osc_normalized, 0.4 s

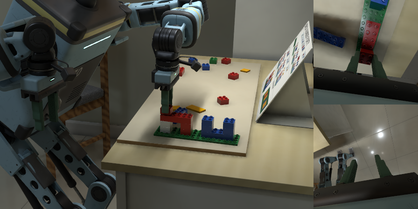R 293 -455 971, -1 0 -100, 0 -100 0, 46. L 433 -40 879, 0 0 -100, 12 -99 0, 30. Base. Camera 956 -1356 1436, -36 86 -36, 92 39 0

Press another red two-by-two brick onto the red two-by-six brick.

[0.000, 0.000, 0.000, 0.000, 0.000, 0.000, 0.16, 0.011, 0.001, -0.061, -0.003, -0.003, 0.005, 0.99, 0.000, 0.000, 0.000]
